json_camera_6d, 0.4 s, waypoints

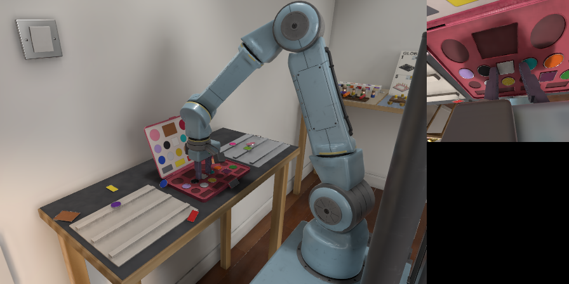R -41 97 862, 1 93 37, 62 -29 73, 34. Camera 441, -1 -92 -38
{"arm": {"position": [-0.041, 0.097, 0.862], "rotation": [-0.783, -0.224, 0.580, 0.622, -0.290, 0.728], "gripper": 0.034}}

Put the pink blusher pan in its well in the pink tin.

{"arm": {"position": [-0.041, 0.094, 0.861], "rotation": [-0.783, -0.224, 0.580, 0.622, -0.290, 0.727], "gripper": 0.028}}
